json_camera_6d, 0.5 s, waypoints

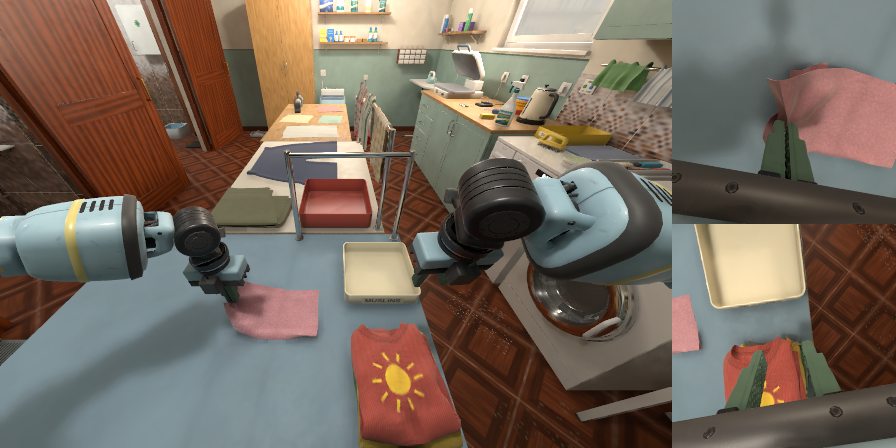R 174 101 413, -1 61 79, 100 -6 6, 39. L -247 173 535, 2 77 64, 100 -1 -2, 2. Base. Head 0 39. Camera 1350, 0 -78 -63
{"right": {"position": [0.174, 0.101, 0.413], "rotation": [-0.084, -0.791, 0.606, 0.996, -0.059, 0.061], "gripper": 0.039}, "left": {"position": [-0.247, 0.173, 0.535], "rotation": [0.008, -0.636, 0.772, 1.000, -0.011, -0.019], "gripper": 0.002}, "base": [0.000, 0.000, 0.000], "head": [-0.001, 0.682]}

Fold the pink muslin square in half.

{"right": {"position": [0.174, 0.101, 0.413], "rotation": [-0.084, -0.791, 0.606, 0.996, -0.059, 0.061], "gripper": 0.039}, "left": {"position": [-0.263, 0.190, 0.548], "rotation": [0.009, -0.636, 0.772, 0.994, -0.078, -0.075], "gripper": 0.000}, "base": [0.000, 0.000, 0.000], "head": [-0.001, 0.684]}
